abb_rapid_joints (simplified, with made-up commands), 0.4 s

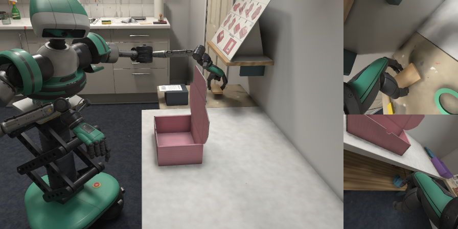R joints 30 64 -21 136 38 -76 46, 490 -222 810, 9 0 -100, 99 8 9, 32, tips 15 15 125, 15 79 125, 7 44 74, -10 40 66, -21 39 59. L joints 78 65 -50 73 47 -74 35, 628 557 851, -8 12 -99, -83 -55 0, 50, tips 15 -14 124, 24 -78 125, 7 -78 125, -10 -41 57, -21 -41 52. Torso joints 142. Base. Camera 1152 -879 1415, -44 79 -43, 87 49 1
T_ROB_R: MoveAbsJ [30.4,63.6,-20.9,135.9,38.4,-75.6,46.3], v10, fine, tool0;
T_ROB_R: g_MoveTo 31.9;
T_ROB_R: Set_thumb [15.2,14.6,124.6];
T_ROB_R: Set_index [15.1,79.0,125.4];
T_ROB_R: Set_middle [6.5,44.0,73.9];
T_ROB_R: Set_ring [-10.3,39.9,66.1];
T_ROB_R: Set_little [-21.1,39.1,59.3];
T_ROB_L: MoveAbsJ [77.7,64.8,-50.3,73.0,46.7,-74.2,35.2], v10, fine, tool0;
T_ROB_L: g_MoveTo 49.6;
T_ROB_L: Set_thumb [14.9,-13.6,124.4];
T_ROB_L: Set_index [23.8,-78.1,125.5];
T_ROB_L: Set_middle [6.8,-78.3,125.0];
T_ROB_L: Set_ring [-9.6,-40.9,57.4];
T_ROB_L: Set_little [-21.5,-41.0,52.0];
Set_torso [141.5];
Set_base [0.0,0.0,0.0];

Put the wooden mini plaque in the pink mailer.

T_ROB_R: g_MoveTo 32.3;
T_ROB_R: Set_thumb [15.4,14.1,124.2];
T_ROB_R: Set_index [15.2,79.0,125.4];
T_ROB_R: Set_middle [6.6,44.0,74.0];
T_ROB_R: Set_ring [-10.3,39.8,66.0];
T_ROB_R: Set_little [-21.6,38.8,59.5];
T_ROB_L: MoveAbsJ [76.7,65.6,-49.7,85.9,45.4,-81.4,42.5], v200, fine, tool0;
T_ROB_L: g_MoveTo 34.7;
T_ROB_L: Set_thumb [16.3,-35.7,120.4];
T_ROB_L: Set_index [22.6,-65.2,123.6];
T_ROB_L: Set_middle [6.4,-67.2,122.3];
T_ROB_L: Set_ring [-10.5,-41.6,56.7];
T_ROB_L: Set_little [-21.1,-40.8,52.1];
